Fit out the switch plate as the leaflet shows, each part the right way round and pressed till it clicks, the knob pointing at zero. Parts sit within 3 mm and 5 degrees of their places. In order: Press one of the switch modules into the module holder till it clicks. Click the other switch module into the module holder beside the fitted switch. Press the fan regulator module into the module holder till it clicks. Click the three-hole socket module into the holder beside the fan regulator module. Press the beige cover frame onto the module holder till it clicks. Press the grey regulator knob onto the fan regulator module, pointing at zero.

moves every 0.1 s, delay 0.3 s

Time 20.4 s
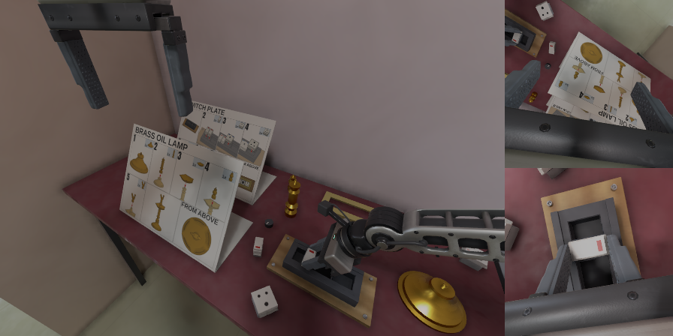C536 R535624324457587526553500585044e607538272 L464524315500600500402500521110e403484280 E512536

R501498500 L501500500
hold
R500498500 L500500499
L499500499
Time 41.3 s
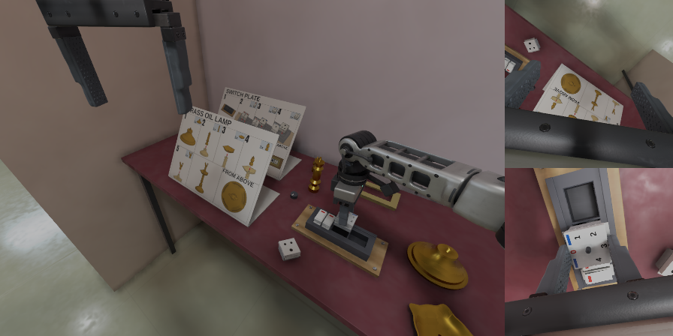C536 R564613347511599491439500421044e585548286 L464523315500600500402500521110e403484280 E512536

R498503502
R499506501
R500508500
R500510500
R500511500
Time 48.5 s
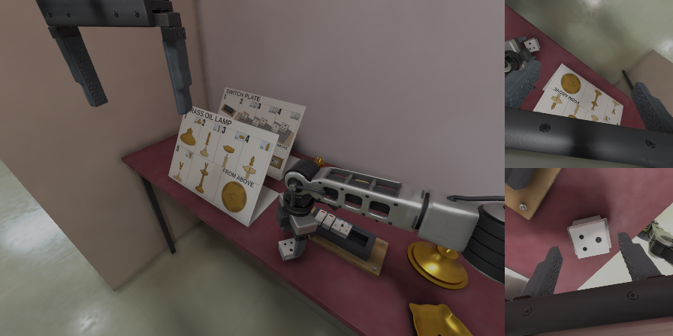C536 R525624334500600499525499403068e577556287 L464523315500600500402500521110e403484280 E512536

hold
R500500500
hold
R500500500500500500460
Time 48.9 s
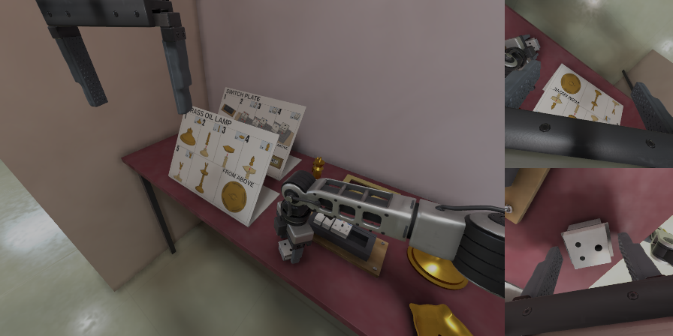C536 R524629334500600500525500403068e576558287 L464523315500600500402500521110e403484280 E512536

R500500500500500500460
R500500500500499500460
R500500500500499500490
R500500500500500500490
R500500500500500500490
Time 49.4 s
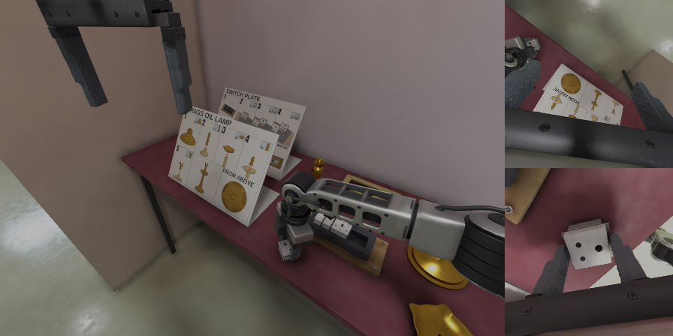C536 R524629334500600500525500403044e576558287 L464523315500600500402500521110e403484280 E512536

hold
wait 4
R503488500500497500500
R507475501500490500500
R516465503500475500500
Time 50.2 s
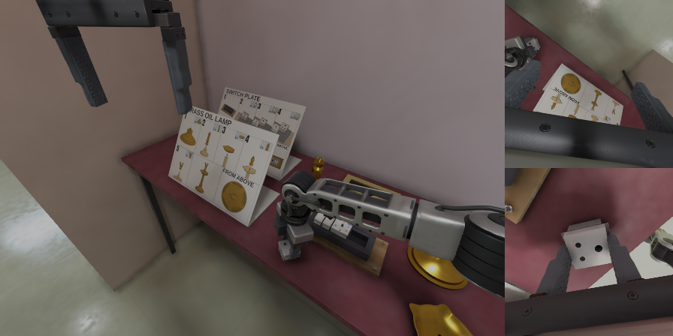C536 R524629334500600499526499403044e576558287 L464523315500600500402500521110e403484280 E512536

R524464503500462500500
R530468504500455500500
R532475504500453500500
R532482504500453500500
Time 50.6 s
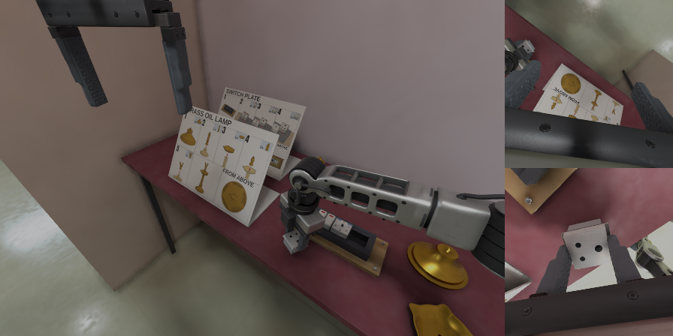C536 R531616335500600500556500417044e583551286 L464523315500600500402500521110e403484280 E512536

R533486504500453500500
R534489504499452500500
R536491505500452500500
R537495504500453500500
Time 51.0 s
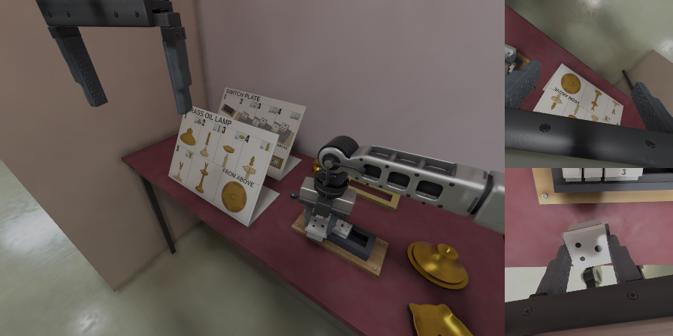C536 R544608336500600500596500472044e592545283 L464523315500600500402500521110e403484280 E512536

R538500505500453500500
R540507505500453499500
R540513505500456499500
R531519504500468500500
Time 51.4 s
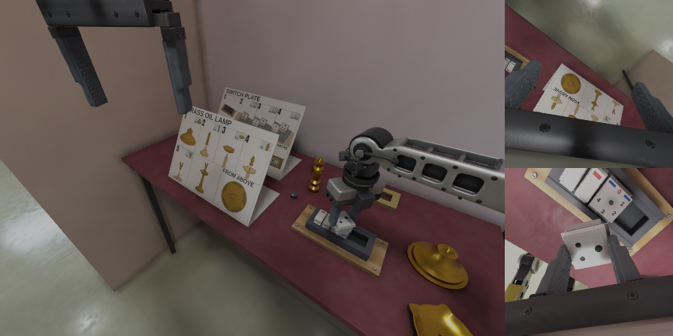C536 R562606339500600500588500547044e599543278 L464523315500600500402500521110e403484280 E512536

R518521502500482500500
R507514500500492500500
hold
hold
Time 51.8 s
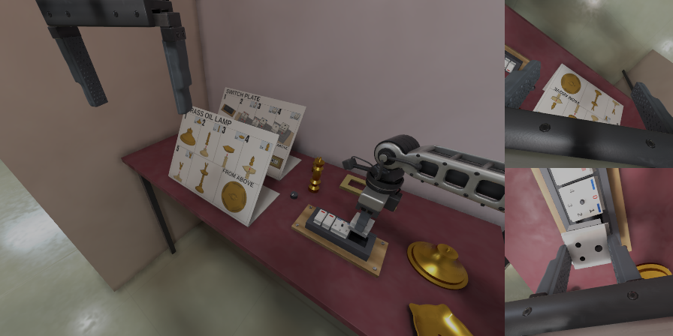C536 R573613340500600500564500577044e602545275 L464523315500600500402500521110e403484280 E512536

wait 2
R500505500
R501511500500499500500
R501514500
R500512500
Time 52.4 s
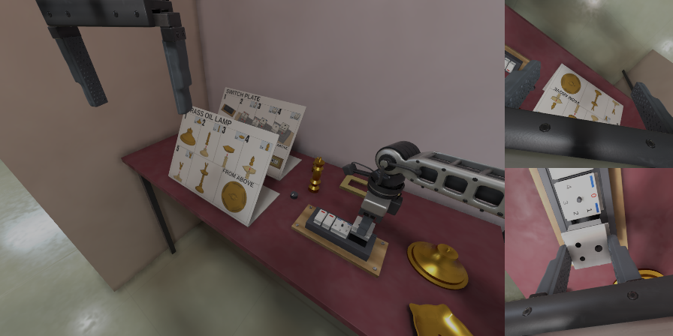C536 R573614340500600500562500578044e602546275 L464523315500600500402500521110e403484280 E512536

R500509500
R500507500
R500506500
R500506500
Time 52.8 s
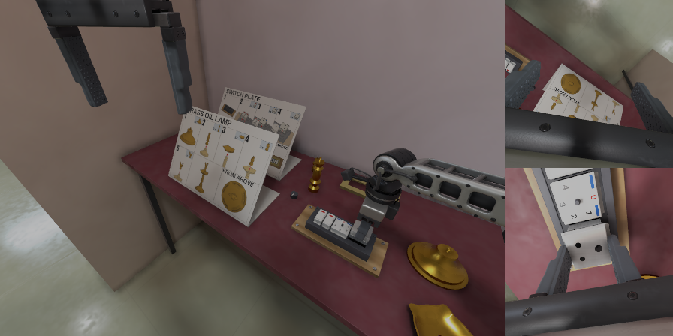C536 R574620340500600500561500579044e601548275 L464523315500600500402500521110e403484280 E512536

R500505500
hold
hold
R500505500
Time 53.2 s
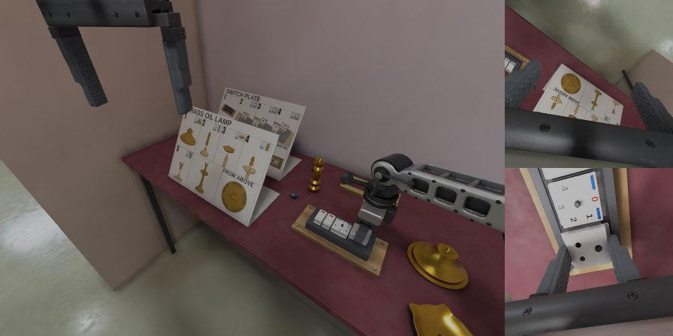C536 R574622340500600500561500579044e601549275 L464523315500600500402500521110e403484280 E512536

R500509500
R500512500
R500511500
R501513500
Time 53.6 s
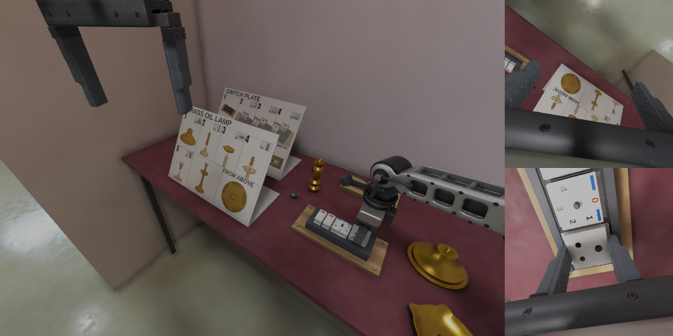C536 R574624340500600500561500579044e601550276 L464523315500600500402500521110e403484280 E512536

R501516500
hold
hold
hold
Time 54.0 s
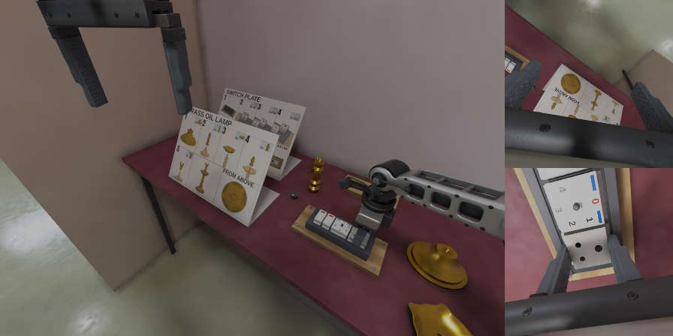C536 R574625341500600500562500579044e600551277 L464523315500600500402500521110e404484281 E512536

R501509500
R501504500
R500501500
R500498501
hold
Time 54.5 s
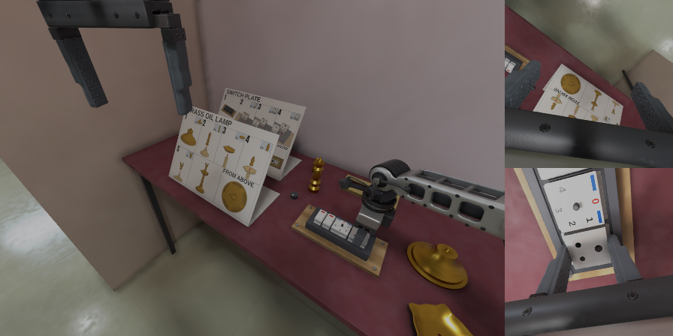C536 R574625340500600500562500579044e601551276 L464523315500600500402500521110e403484280 E512536

hold
R500498501500500500513
hold
hold
hold
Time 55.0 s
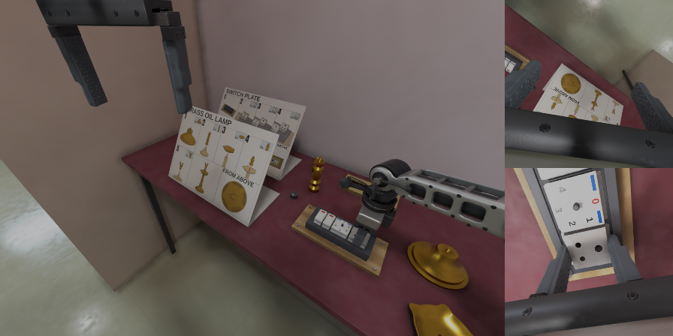C536 R574625340500600501562500579049e601551275 L464523315500600500402500521110e403484280 E512536

hold
hold
R502488499499503500500
R506476499499509500500
R518469497499523499500
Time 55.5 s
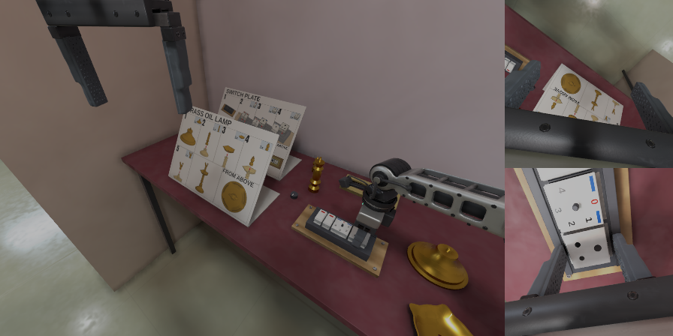C536 R574624340500600500562500579057e601550275 L464523315500600500402500521110e403484280 E512536

R531470493499537499500e517482489
R537474491498544499500
R537478490497546499500
R534482490497546499500
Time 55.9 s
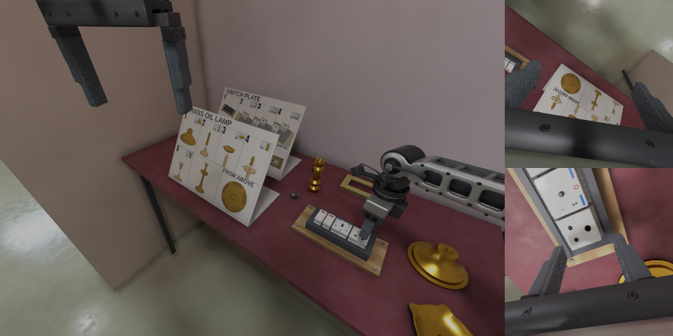C536 R583611338501600499587500549057e606544273 L464523315500600500402500521110e403484280 E512536

R533484489497547500500
R531485488497547500500
R530487487498546500500
R530489486498546501500
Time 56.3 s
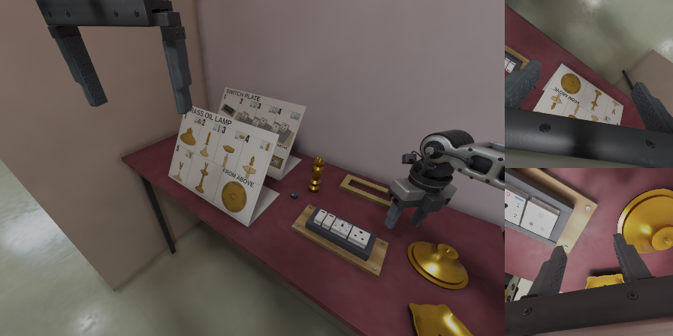C536 R596604334499600495600500491057e611541267 L464523315500600500402500521110e403484280 E512536

R531491484498546502500
R532494483498546502500
R533497482498546502500
R535501481499546502500
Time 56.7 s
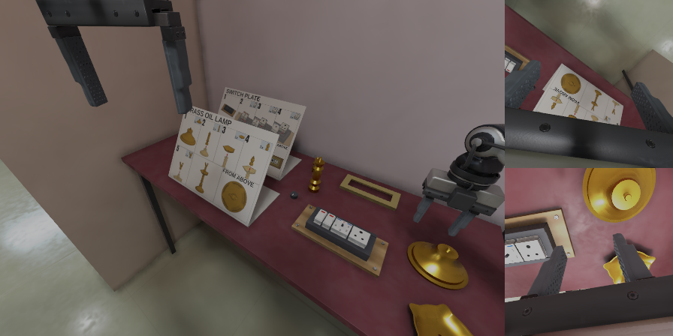C536 R609599328493600494571501430057e617539259 L464523315500600500402500521110e403484280 E512536

R537504480499545502500
R535507481499539502500
R530508484500530502500
R518506490500517501500
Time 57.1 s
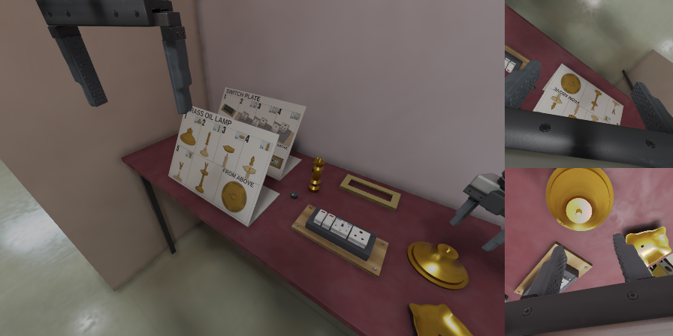C536 R625600319487599499504500400057e622539249 L464523315500600500402500521110e403484280 E512536

R507502497500506500500
hold
hold
B501500501
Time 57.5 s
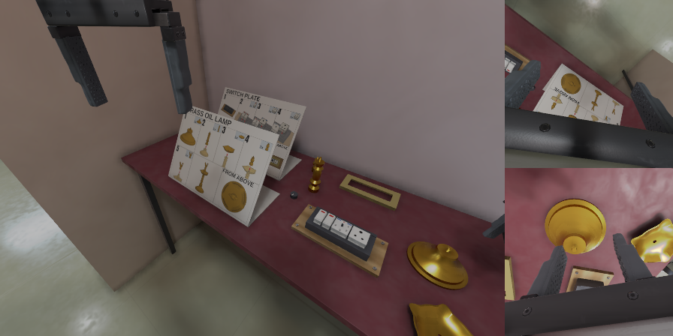C536 R632601316486599503483500402057e624540244 L464523315500600500402500521110e403484280 E512536

B506500509
B515500524
R499500502 B526501541
R498501503 L499501502 B535502554
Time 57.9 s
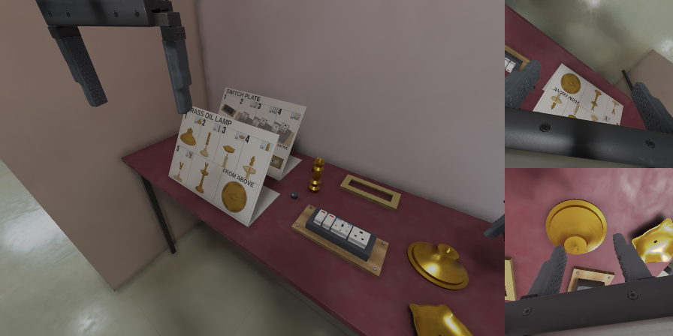C536 R632601316486599503483500401057e624540243 L464523315500600500402500521110e404484281 E512536

B541502564
R499500501 B543502569
L499500500 B543503569
R500500500 B540503564
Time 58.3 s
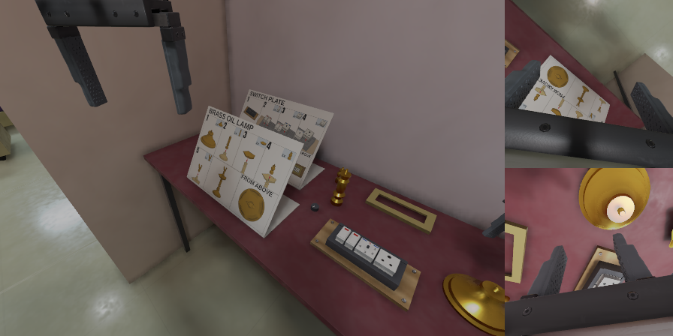C536 R632601316486599502483500401057e624540239 L464523315500600500402500521110e404484280 E512536

L499500500 B534502554
B525501541
B514501524
R501499498 L501499498
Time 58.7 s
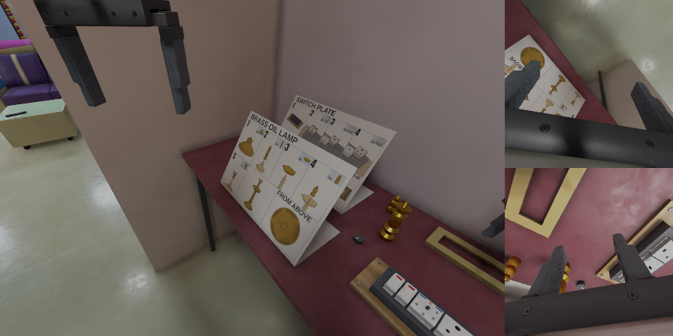C536 R632601316486599502483500401057e624540244 L464523315500600500402500521110e403484279 E512536

R501499497
hold
hold
hold
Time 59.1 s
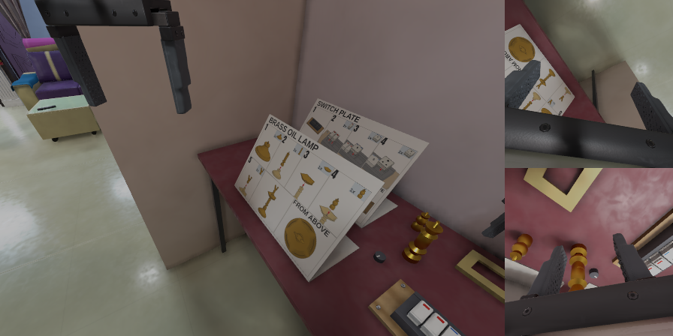C536 R632601316486599502483500401057e624540244 L464523315500600500402500521110e403484280 E512536

hold
L501500500
hold
hold
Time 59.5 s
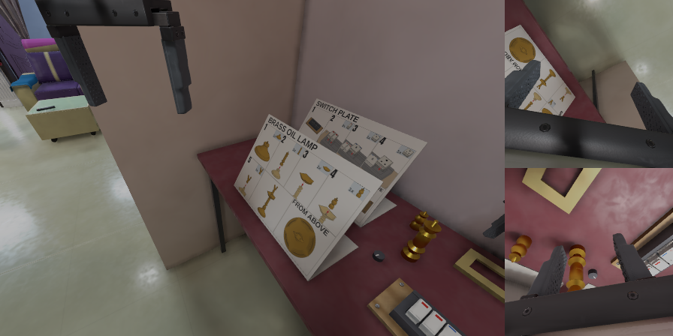C536 R632601316486599502483500401057e624540244 L464523315500600500402500521110e403484280 E512536

hold
hold
E487502
E461505
E427510
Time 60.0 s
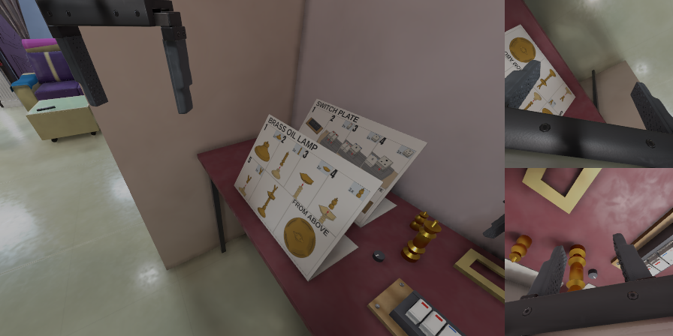C536 R632601316486599502483500401057e624540244 L465523315500600500402500521110e403484280 E512536

E394514
E371518
E361519
E366519
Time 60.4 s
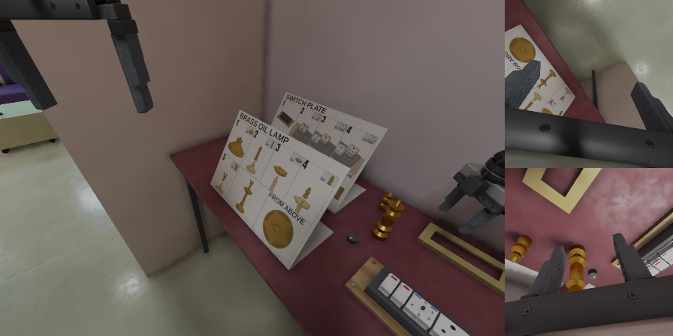C538 R607601345486599499508500400057e617539274 L445523304500600500400500497110e394483256 E498538

E385516
E417511
E452506
hold
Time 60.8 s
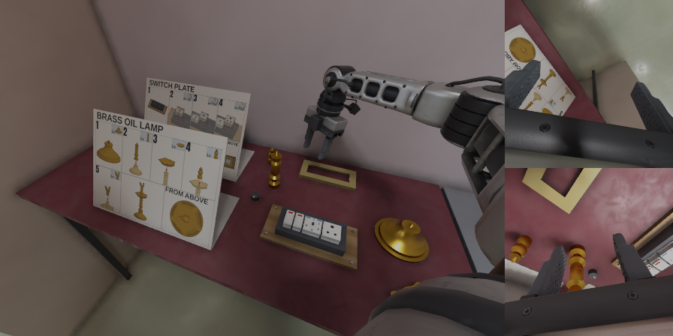C542 R527599386489599491560500420057e574537331 L413521264500600500418500443110e396482196 E466543

hold
hold
hold
hold
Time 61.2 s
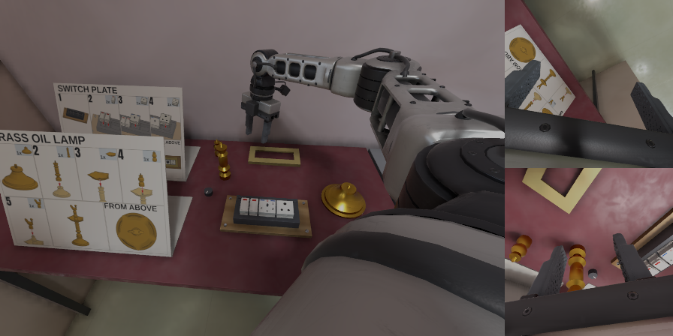C544 R501599389490599490572500431057e557537343 L409521249500600500428500430110e403481179 E456544

hold
R508504507500508500500
R516509514499518501540
R524514520499529502540
R527517523499537502536
R529520525499542502500
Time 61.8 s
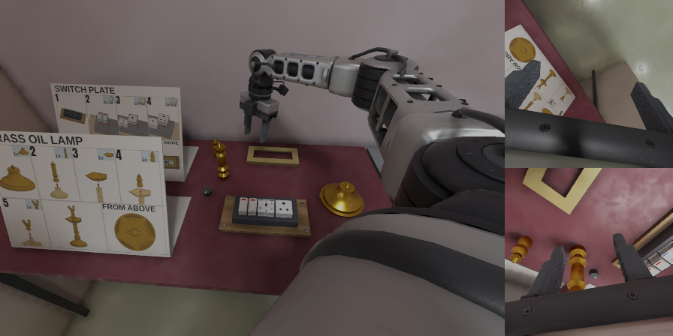C544 R503600391489599490567500426059e557538343 L409521249500600500428500430110e404481179 E456544

R527521524500541502500
R520521518500531501500
R512519511500520501500
R505512505501510501500
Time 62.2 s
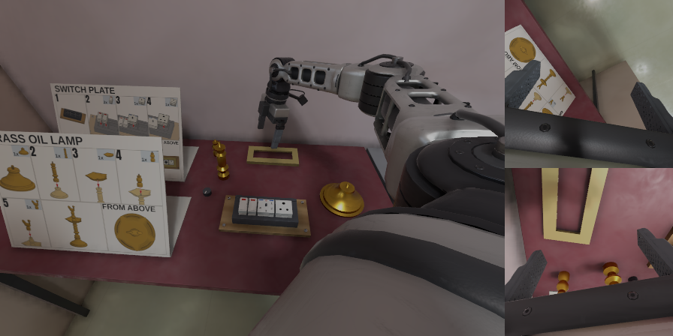C544 R515608400483598496518499402110e561540341 L409520249500600500428500430110e404481179 E456544

hold
hold
hold
R498510499
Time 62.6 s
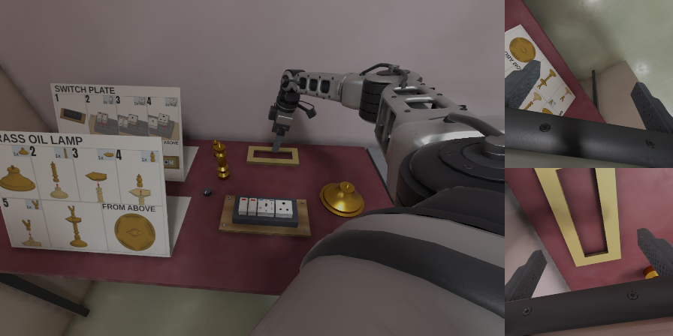C544 R519614404481598502492500400110e561542341 L409521249500600500428500430110e404481179 E456544

R496521499
R495531499
R495533500
R497529500
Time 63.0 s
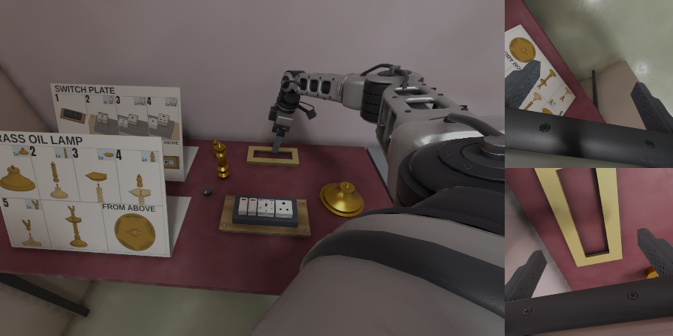C544 R519617404481598502492500400110e559544341 L409520249500600500428500430110e404481179 E456544

R499522500
R500512500
hold
hold
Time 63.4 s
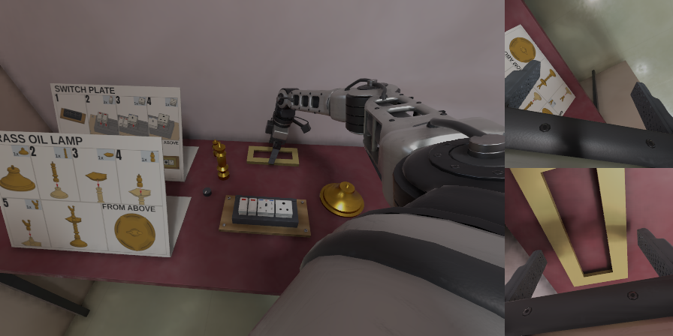C544 R517629404481598501492500400110e554550341 L409521249500600500428500430110e404481179 E456544

hold
hold
hold
R500499500
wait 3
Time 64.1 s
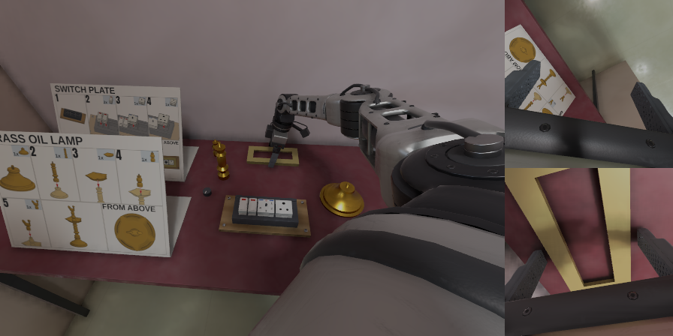C544 R517631404481598502492500400110e553551341 L409521249500600500428500430110e404481179 E456544

R500500500500500500460
R500500500500500500460
R500500500500500500460
R500500500500500500490
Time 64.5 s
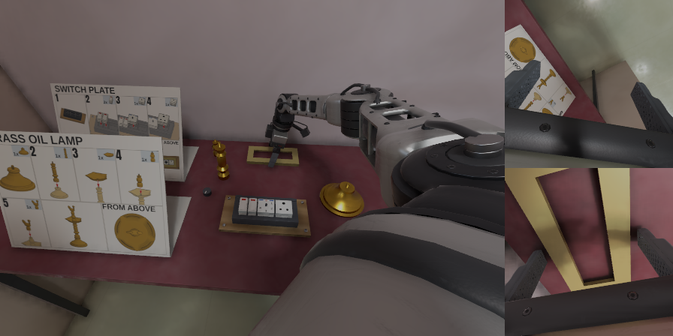C544 R517631404481598502492500400095e553550341 L409521249500600500428500430110e404481179 E456544

R500500500500500500490
R500500500500500500490
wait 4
R501488492499495500500
R502476483499487500500
R503470471499472500500
R502472461499458500500
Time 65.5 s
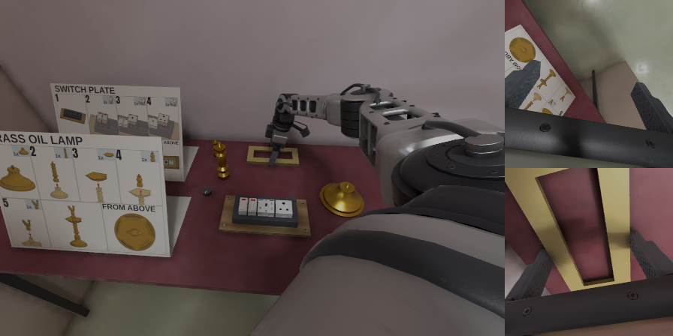C544 R517629403481598501495500400091e555549341 L409521249500600500428500430110e404481179 E456544

R502475458498451500500
R502479459498450500500
R500482462498449500500
R499483464498449499500
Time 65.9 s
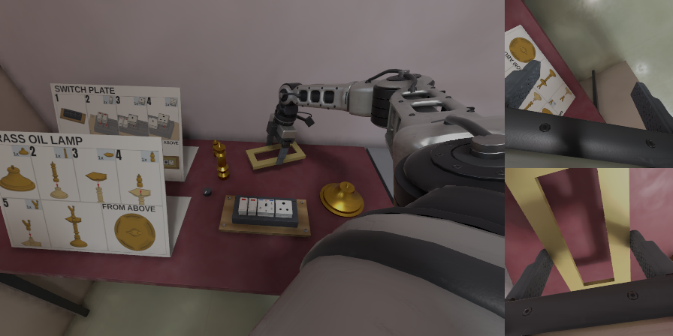C544 R518618388484598490547499412091e568542338 L409521249500600500428500430110e404481179 E456544

R498485465498450499500
R498486466499450498500e504491499
R497487467499450498500
R495488467499450499500
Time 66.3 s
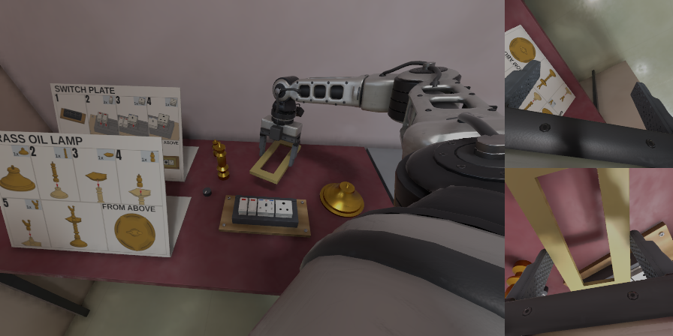C544 R518610373496598480594497467091e572539336 L409521249500600500428500430110e404481179 E456544

R493490467499450499500
R492491467500450498500
R489495466500450498500
R486500466500451499500
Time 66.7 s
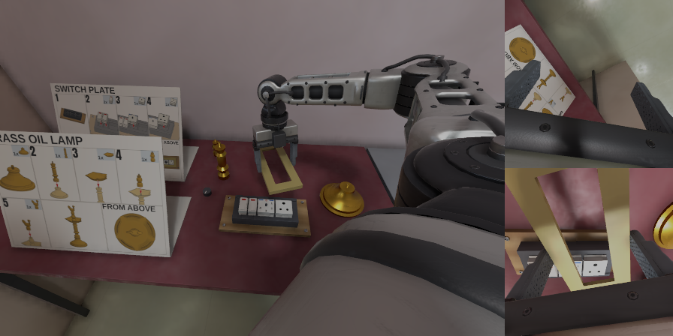C544 R516605359513598483592494540091e573537336 L409520249500600500428500430110e404481179 E456544

R487512466500451499500
R490523467501453499500
R495528476500466499500
R498526487500480500500
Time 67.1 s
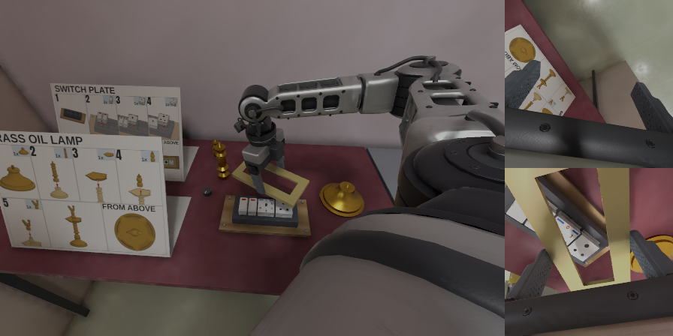C544 R511607342523597501533492594091e569539338 L409520249500600500428500430110e404481179 E456544

R500516495
R501506498500498500500
R500500500
R500500500500500500500
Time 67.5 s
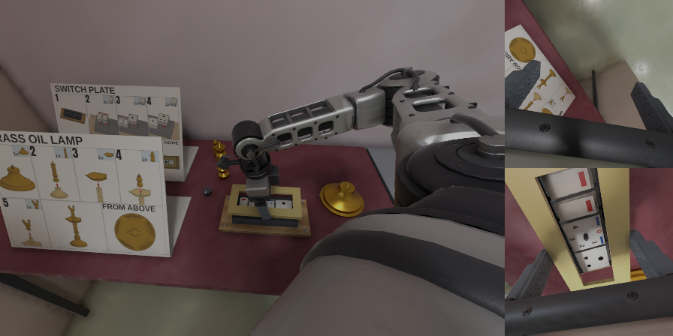C544 R510616337523597507507491599091e567543338 L409520249500600500428500430110e404481179 E456544

hold
R500502500
R501505501
R501507501
R501506500
R501504499
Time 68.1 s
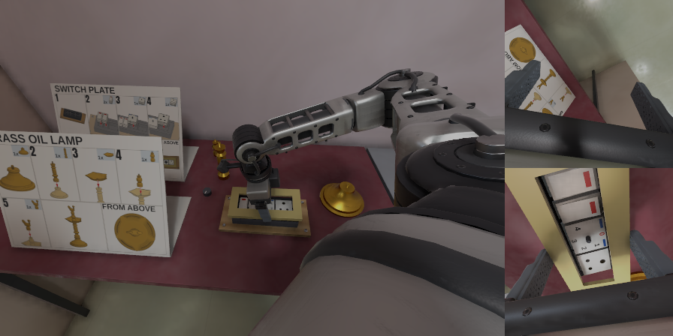C544 R510617337522597507507491599091e567543338 L409520249500600500428500430110e404481179 E456544

R502502500
R502501500500500502500
R501501500500500503500
R500501502
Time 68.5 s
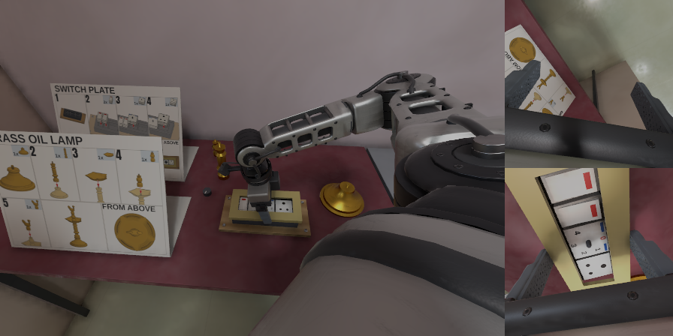C544 R510619337522597507507491599091e567544338 L409520249500600500428500430110e404481179 E456544

R500501503500500501500
R500503502497501501500
R499504501495500501500
R499504500495500500500
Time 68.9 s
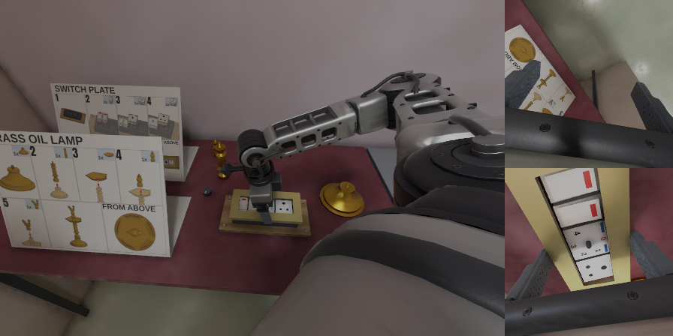C544 R511620338520598507507492599091e568543338 L409520249500600500428500430110e404481179 E456544

R500504500496500500500
R500503500
hold
R500500500
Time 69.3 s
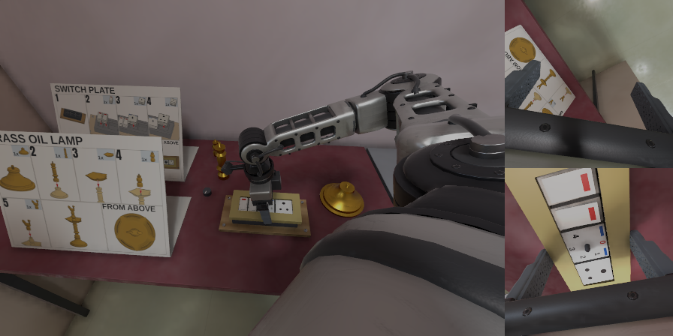C544 R510621338519598499507499600091e568543338 L409520249500600500428500430110e404481179 E456544

hold
R500501500e499497501
R500505500
R500509500
R500511500500500500500
